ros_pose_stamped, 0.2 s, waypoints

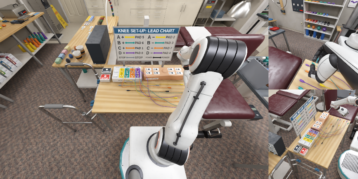R 448 -321 180, 3 -45 -89, -100 -5 -1, 3, tips 24 49 155, 26 84 157, 9 61 105, -14 57 94, -30 55 85. Base. Head 0 54. Camera 14 156 781, 58 0 -81, 0 -100 0
pose: {position: {x: 0.4476, y: -0.3214, z: 0.1798}, orientation: {x: 0.705, y: -0.670, z: 0.171, w: 0.157}}
gripper: {position: 0.0027}
thumb: {thumb_x: 0.0244, thumb_y: 0.0489, thumb_z: 0.1549}
index: {index_x: 0.0255, index_y: 0.0844, index_z: 0.1567}
middle: {middle_x: 0.0088, middle_y: 0.0614, middle_z: 0.1051}
ring: {ring_x: -0.0139, ring_y: 0.0572, ring_z: 0.0941}
little: {little_x: -0.0303, little_y: 0.0550, little_z: 0.0849}
base: {forward: 0.0000, left: 0.0000, turn_left: 0.000}
head: {pan: 0.001, tilt: 0.951}

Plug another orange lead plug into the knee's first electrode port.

pose: {position: {x: 0.4475, y: -0.3215, z: 0.1600}, orientation: {x: 0.705, y: -0.670, z: 0.171, w: 0.157}}
gripper: {position: 0.0030}
thumb: {thumb_x: 0.0245, thumb_y: 0.0490, thumb_z: 0.1549}
index: {index_x: 0.0254, index_y: 0.0839, index_z: 0.1565}
middle: {middle_x: 0.0087, middle_y: 0.0616, middle_z: 0.1055}
ring: {ring_x: -0.0139, ring_y: 0.0574, ring_z: 0.0941}
little: {little_x: -0.0300, little_y: 0.0550, little_z: 0.0849}
